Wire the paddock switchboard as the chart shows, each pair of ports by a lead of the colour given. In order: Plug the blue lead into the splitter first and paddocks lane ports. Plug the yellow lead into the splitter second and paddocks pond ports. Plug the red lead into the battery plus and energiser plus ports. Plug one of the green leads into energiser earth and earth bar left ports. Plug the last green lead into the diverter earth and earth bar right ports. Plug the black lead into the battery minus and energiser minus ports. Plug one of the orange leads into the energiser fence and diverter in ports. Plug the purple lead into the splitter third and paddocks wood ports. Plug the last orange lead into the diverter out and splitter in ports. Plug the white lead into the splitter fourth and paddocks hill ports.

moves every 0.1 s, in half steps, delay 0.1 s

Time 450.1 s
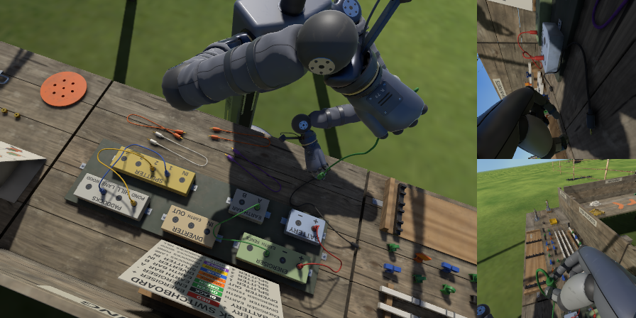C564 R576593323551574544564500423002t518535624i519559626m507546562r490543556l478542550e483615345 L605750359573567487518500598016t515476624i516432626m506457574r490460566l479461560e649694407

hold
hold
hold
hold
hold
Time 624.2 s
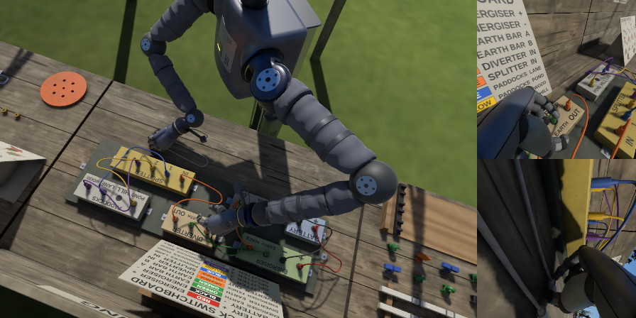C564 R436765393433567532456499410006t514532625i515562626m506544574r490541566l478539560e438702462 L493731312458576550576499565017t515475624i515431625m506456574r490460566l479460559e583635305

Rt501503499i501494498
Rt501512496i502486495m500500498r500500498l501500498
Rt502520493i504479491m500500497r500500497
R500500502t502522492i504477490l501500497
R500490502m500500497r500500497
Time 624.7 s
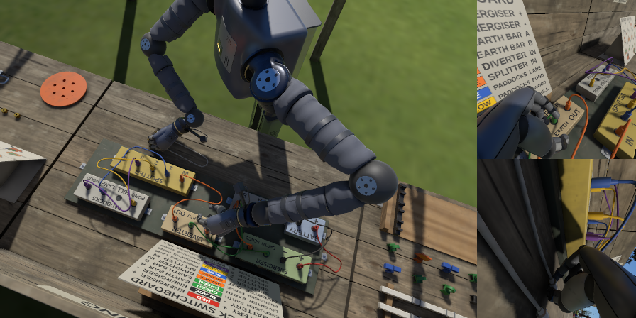C564 R436765393433567532456499410002t515535624i516559626m506544573r490541565l479539558e438702462 L493731312458576550576499565017t515475624i515431625m506456574r490460566l479460559e583635305

R502480502t503521492i503476490m500500497r500500497l501500497
R502466502t505521492m500500497
R500456500t508514495i498484493m500500497r500500497l500500498
R500470500t508509498i502489497m500500497l500500498
R500488502t505510497m500500497r500501497l500500498
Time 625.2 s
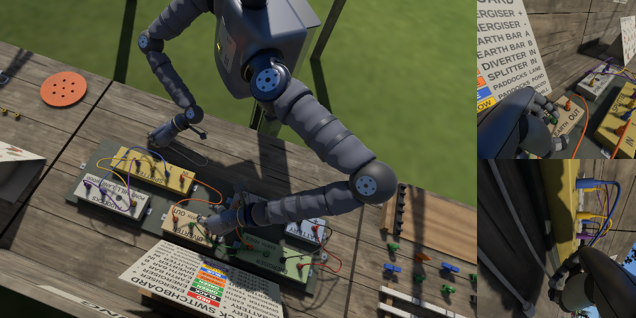C564 R436758394433567532456499410001t513535624i516558626m506544568r490540561l479539555e436700463 L493731312458576550576499565017t515475624i515431625m506456574r490460566l479460559e583635305

Ri501490497m500500497r500501497l500501498
Rt499511496m500500497
R500496498
R510476492500500498500m500501498r500501499l500501499e494490492
R518452489498498494500e488484490 L498494502
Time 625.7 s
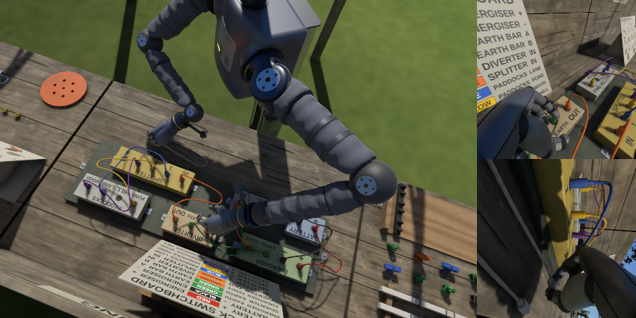C564 R436757394433567533456500410003t516534624i516559626m506544564r490541557l478540552e435699463 L493731312458576550576499565017t515475624i515431625m506456574r490460566l479460559e583635305

R512428491493498484500e476474507 L490468506502500498500
R498410496487498475500t501510497r500501499l500501499e467464529 L480442511506500496500
R486400505485498469500t501512497i502488496e462456546 L459434524512500493500
R476402511485498467500e462454556 L438440537516500489500
R467404515485498467500e463452563 L426454549518500489500
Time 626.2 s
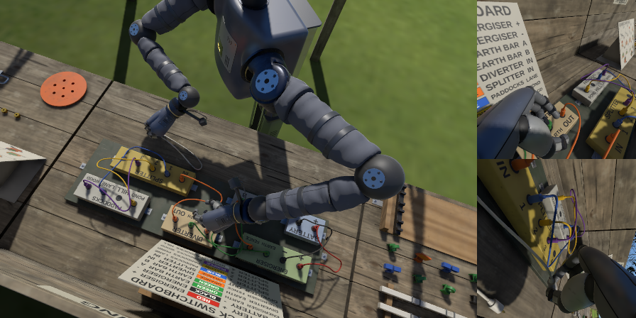C564 R438737392445580526457500410003t516534624i516559626m506545563r490543556l478542551e428691468 L488721315461575553576494565017t515475624i515431625m506456574r490460566l479460559e583630306

R463406516485498467500t501514496i503486495e469450567 L422466553518500489500
R461408518485496467500t500512496i502488495e475448571 L423476559516498489500
R459412522485498467500t500510497i501489496e483450571 L425484565514498491500
R457418526487498467500e489454572 L425490571512498493500
R455420530487498467500e495456568 L427494575510498494500
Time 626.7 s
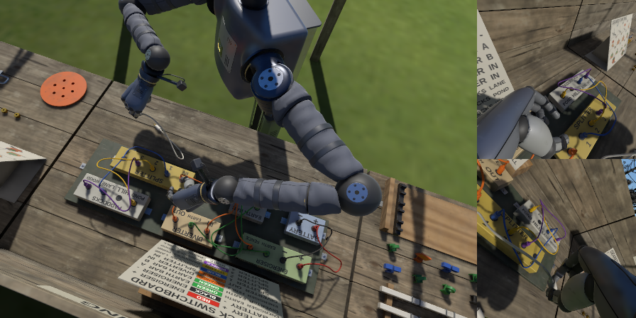C564 R429712396472595512460500409003t515534624i516559626m506545562r490543556l478542550e421678486 L468712330468569565574476563017t515475624i515431625m506456574r490460566l479460559e574642299

R455422530485498467500e499456568 L433498577508498496500
R457424532485496467500 L439502579506500498500
R457424532487496467500t501513496i502487496 L442504584502500500500
R457428534487498465500t501510497i502489497 L446508586
R454432536487498465500 L452514588496498504500
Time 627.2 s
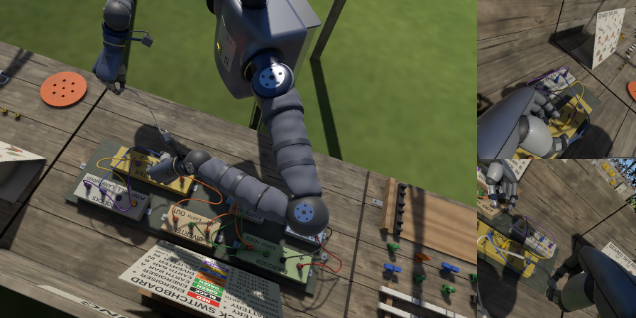C564 R418691404501600500462500407003t515534624i516559626m506545562r490543556l478542550e421667503 L450712352470566569573470561017t515475624i515431625m506456574r490460566l479460559e547652290

R454438538487498465500i502489496 L458518588494500506500
R454440538487498467500 L466522589490500510500
R456442540487496467500 L470528589488500511500
R458446542487496465500 L478536589486500511500e402574546
R460454542487498465500t501512496i502488496 L484544585482500511500e410576556
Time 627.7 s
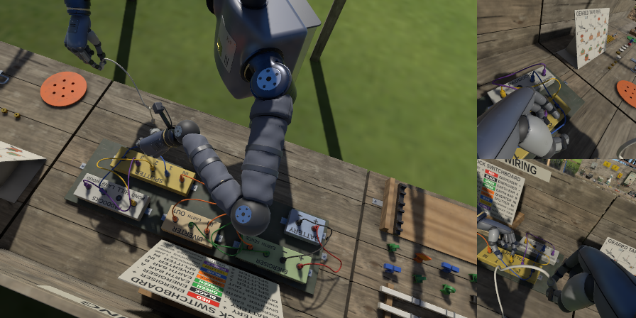C564 R407674414532594488464500407003t515534624i516558626m506545562r490543556l478542550e423662511 L439717376466569564575479563017t515475624i515431625m506456574r490460566l479460559e518669295

R460464542487498467500t501511497i501490497 L491556578479500513500e429580563
R462472540489498468500 L495570568481500513500e449578566
R469484535491500472500 L500578548486500511500e474566553
R477498527493500478500 L503576528492500508500e492550538
R485518519495500486500 L503548512e501528518
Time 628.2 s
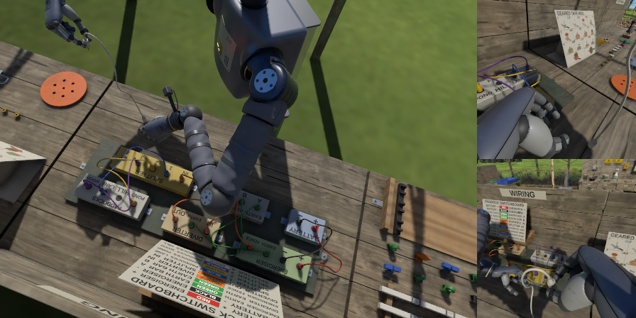C564 R398664424558579479466500406003t515534624i516559626m506545562r490543556l478542550e423662511 L436734395458574552576498565017t515475624i515431625m506456574r490460566l479460559e501688311

R492530512
R496522506
R498508502
hold
hold
